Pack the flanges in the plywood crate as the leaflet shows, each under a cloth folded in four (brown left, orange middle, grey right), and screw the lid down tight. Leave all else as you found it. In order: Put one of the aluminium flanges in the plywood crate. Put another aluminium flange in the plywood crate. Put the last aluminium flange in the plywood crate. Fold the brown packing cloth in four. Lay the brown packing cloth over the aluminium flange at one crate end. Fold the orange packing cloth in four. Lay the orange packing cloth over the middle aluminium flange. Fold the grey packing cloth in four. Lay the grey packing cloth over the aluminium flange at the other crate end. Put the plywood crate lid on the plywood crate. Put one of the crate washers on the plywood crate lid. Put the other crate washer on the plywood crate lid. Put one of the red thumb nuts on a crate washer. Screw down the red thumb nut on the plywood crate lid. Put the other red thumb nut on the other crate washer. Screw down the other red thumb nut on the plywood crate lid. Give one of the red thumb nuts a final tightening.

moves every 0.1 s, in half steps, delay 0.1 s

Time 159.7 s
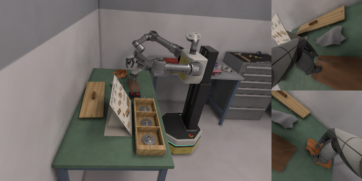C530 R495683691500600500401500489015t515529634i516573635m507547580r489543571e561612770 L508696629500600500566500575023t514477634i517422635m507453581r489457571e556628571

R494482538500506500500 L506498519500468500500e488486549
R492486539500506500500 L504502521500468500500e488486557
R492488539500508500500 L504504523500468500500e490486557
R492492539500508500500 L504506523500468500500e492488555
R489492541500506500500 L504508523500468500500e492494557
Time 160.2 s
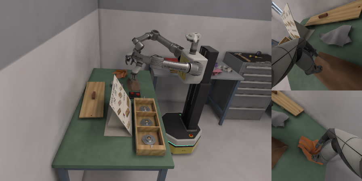C530 R493679701500600500400500495015t515529634i516573635m507547580r489543571e566612775 L508697635500600500540500591024t514477634i517422635m507453581r489457571e553624585

R489490541502506500500 L503508525500468500500e494496558
R489490541502508500500 L503508525500468500500e496498556
R492490539500508500500 L504506523500468500500e496502554
R492490539500508500500 L504508523500468500500e498502552
R492490539500508500500 L504512521500470500500e498506552
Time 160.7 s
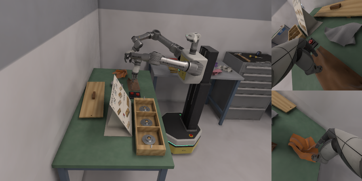C530 R490677713500600500400500502015t515529634i516573635m507547580r489543571e570611780 L509700642500600500511500599024t514477634i517422635m507453581r489457571e552622599

R492492535500506500500 L502522514502472500500e499510542
R493494529500504502500 L503530506502478500500e497524528
R496494520502504502500 L502528500502484502500
R499494512 L502524496502488500500
R500494504 L502514496
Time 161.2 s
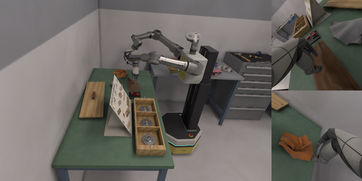C530 R487676721500600500400500506015t515529634i516573635m507547580r489543571e573612782 L509706645500600500489500599024t514477634i517422635m507453581r489457571e552627605

L504504498500498500500
hold
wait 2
R502498498
L500498496
R502498496
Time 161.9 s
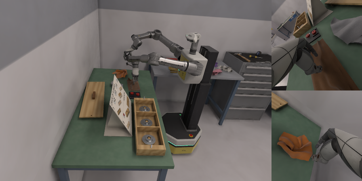C530 R487676722500600500400500506015t515529634i516573635m507547580r489543571e573612783 L509708645500600501487500599024t514477634i517422635m507453581r489457571e552628605

L502498496
hold
hold
hold
L502500498
L502502498
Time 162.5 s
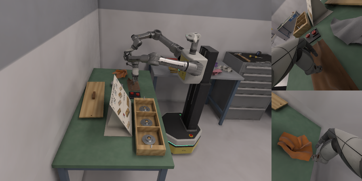C530 R487676722500600500400500506015t515529634i516573635m507547580r489543571e573612782 L509708644500600501487500599024t514477634i517422635m507453581r489457571e552628605

L502504498
L504504498
L504506498
L504508498
L502510498
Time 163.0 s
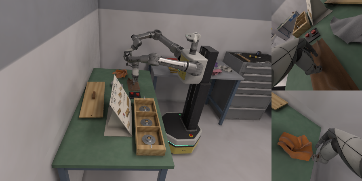C530 R487676722500600500400500506015t515529634i516573635m507547580r489543571e573612782 L509710644500600500488500599024t514477634i517422635m507453581r489457571e552629605

L502510498
L502508500
L502506500
hold
L504502498
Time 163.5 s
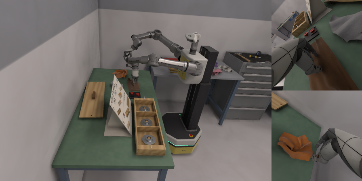C530 R487676722500600500400500506015t515529634i516573635m507547580r489543571e573612782 L509712645500600500487500599024t514477634i517422635m507453581r489457571e551630606

hold
hold
Li499499501
hold
hold
L502502498
L502504498
hold
hold
R502498498
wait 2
Lt500497500i500504500
Lt501494500i500506500
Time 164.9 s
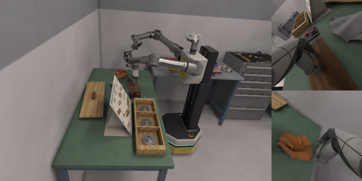C530 R487676722500600500400500506015t515529634i516573635m507547580r489543571e573612782 L509712644500600500488500599023t514477634i516422636m507453581r489457571e551630606

Lt501491501
Lt500496501i500507500
Lt501496500i501507500
Li500504499
Lt501486496i502514496m500500498r500500498
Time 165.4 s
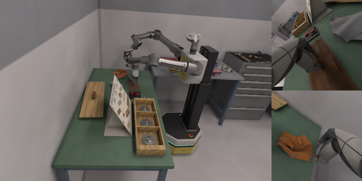C530 R487676722500600500400500506015t515529634i516573635m507547580r489543571e573612782 L509712644500600500487500599012t515469635i516429636m507453581r489457571e551630606

Lt503477492i504523492m500500496r500500497
Lt502474491i504524491r500500497
L502502498t501483494i503515494m500500496r500500497
Lt501487496i502511496m500500497r500500497
L502502498t500491497i501508498m500500497r500500497
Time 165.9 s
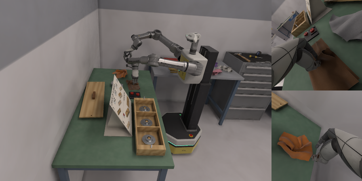C530 R487676722500600500400500506015t515529634i516573635m507547580r489543571e573612782 L509713645500600500488500599000t518457632i518441632m507453576r489457567e551631606

L502504498t500495499i500505499m500500497r500500497
L502506498t499497500i500502500m500500497r500499497
Lt499499500i500500501m500500497r500499497
Lt499501501i499499501m500499497r500499498
Li499498501m500499499r500499500
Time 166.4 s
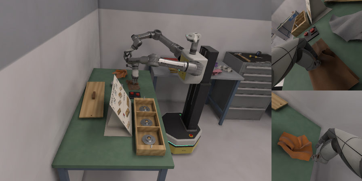C530 R487675722500600500400500506015t515529634i516573635m507547580r489543571e573612782 L509713644500600500487500599000t517458633i518441634m507453571r489456562e551631606

Lt499501501i499497501m500500502r500499502
Lt499502501m499500504r500500503
Lt500495498i501503499r500501503
L502506498t501485494i502513495
L502504498t502475489i504523489m500500498r500499499
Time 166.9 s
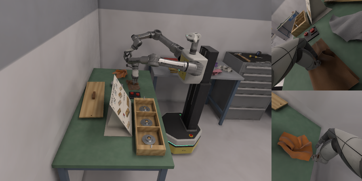C530 R487676722500600500400500506015t515529634i516573635m507547580r489543571e573612782 L509713645500600500487500599000t517457633i518441634m507452574r489456566e551631606

Lt503474488i505524488m500500497r500499497
Lt503474488
Lt502475488m500500497r500499497
Lt503474488m500500497
Lt503474488m500499497r500499498
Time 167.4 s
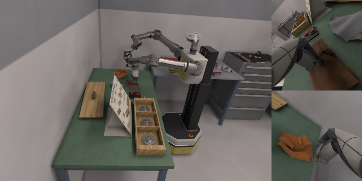C530 R487676722500600500400500506015t515529634i516573635m507547580r489543571e573612782 L509713645500600500487500599000t517457633i518441633m507452570r489454561e551631606

Lt503474488
Lt503474488
Lt503474488
Lt503474488
L502498498t503474488
L502496498t503474488
L504492498t503474488
L504486498t503474488
L504478498t503474488
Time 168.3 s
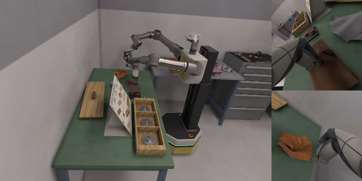C530 R487676722500600500400500506015t515529634i516573635m507547580r489543571e573612782 L509711645500600501487499599000t517457633i518441634m507451568r489454560e551630605

L502474498t503474488
L502470496t503474488
L502470496t503474488
L502474498t503474488
L502478498t503474488e503486506
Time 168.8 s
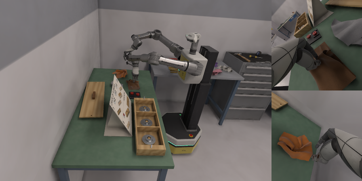C530 R487676722500600500400500506015t515529634i516573635m507547580r489543571e573612782 L509704644500600501488499599000t517457633i518441634m507451568r489454560e552625604

L502482498t503474488e505480511
L502486498t503474488e505482511
L502490500t503474488
L502494498t503474488
Lt503474488
